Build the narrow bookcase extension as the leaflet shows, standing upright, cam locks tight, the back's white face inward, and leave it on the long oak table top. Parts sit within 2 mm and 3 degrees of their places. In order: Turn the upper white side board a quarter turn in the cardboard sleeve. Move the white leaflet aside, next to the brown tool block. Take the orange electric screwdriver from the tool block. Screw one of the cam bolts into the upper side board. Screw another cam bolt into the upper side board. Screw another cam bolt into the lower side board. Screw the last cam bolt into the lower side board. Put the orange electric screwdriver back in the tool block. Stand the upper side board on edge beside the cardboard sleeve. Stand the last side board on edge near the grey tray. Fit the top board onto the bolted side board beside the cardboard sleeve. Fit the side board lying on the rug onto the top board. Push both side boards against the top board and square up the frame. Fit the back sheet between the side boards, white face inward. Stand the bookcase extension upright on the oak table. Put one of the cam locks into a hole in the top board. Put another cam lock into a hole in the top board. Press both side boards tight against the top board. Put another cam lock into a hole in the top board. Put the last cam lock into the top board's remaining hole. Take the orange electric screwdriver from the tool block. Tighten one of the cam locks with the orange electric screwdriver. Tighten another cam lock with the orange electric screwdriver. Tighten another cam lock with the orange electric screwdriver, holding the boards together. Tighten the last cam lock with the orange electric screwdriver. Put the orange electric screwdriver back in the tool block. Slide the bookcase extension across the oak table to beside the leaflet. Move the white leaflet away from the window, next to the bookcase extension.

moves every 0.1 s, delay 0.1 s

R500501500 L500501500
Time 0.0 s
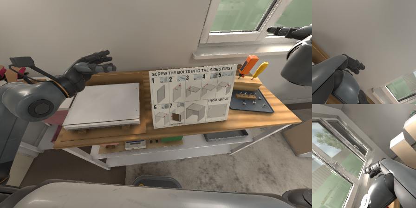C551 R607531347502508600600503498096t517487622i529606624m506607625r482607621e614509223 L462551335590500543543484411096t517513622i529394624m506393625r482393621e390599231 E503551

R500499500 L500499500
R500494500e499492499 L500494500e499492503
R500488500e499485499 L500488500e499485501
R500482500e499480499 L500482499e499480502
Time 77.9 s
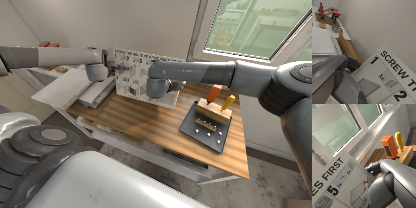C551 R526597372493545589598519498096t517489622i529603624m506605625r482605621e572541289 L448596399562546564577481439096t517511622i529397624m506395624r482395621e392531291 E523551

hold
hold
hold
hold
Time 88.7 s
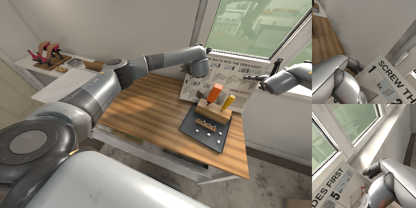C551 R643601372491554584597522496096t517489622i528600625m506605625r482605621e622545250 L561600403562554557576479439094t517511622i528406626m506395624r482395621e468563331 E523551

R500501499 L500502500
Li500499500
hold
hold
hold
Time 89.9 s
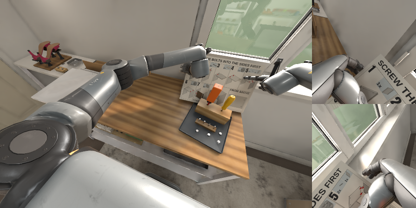C551 R643601372491554584597522496096t517489622i528600625m506605625r482605621e622545250 L561600403562554557576479439095t517511622i528403626m506395624r482395621e468563331 E523551

Li500501500
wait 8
Li500499500
hold
hold
hold
hold
Li500500499
hold
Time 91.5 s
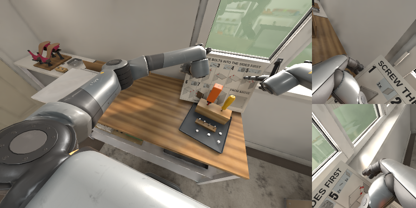C551 R643601372491554584597522496096t517489622i528600625m506605625r482605621e622545250 L561600403562554557576479439096t517511622i528403626m506395624r482395621e468563331 E523551

hold
Li500502501
Li500503501
Li500505502
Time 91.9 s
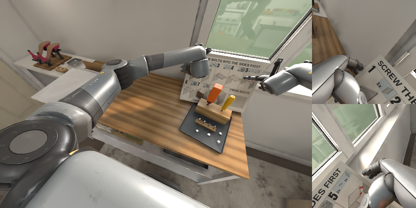C551 R643601372491554584597522496096t517489622i528600625m506605625r482605621e622545250 L561600403562554557576479439096t517511622i528402625m506395624r482395621e468563331 E523551

hold
hold
Li500500499
Li500499499
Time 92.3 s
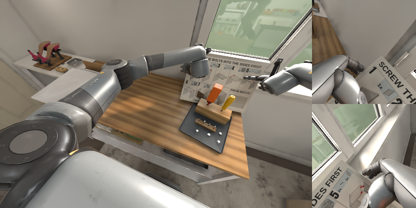C551 R643601372491554584597522496096t517489622i528600625m506605625r482605621e622545250 L561600403562554557576479439094t517511622i528405627m506395624r482395621e468563331 E523551

Li500498499
hold
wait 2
Li500501500
Li500502500
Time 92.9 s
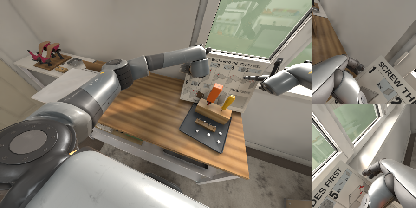C551 R643601372491554584597522496096t517489622i528600625m506605625r482605621e622545250 L561600403562554557576479439095t517511622i528403625m506395624r482395621e468563331 E523551

hold
Li500502501
Li500502501
Li500503501
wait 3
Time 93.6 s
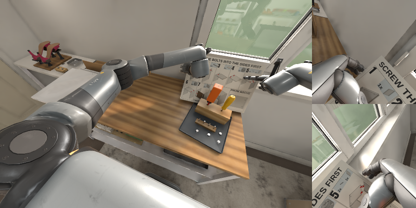C551 R643601372491554584597522496096t517489622i528600625m506605625r482605621e622545250 L561600403562554557576479439094t517511622i528406626m506395624r482395621e468563331 E523551

hold
hold
Li500501500
hold
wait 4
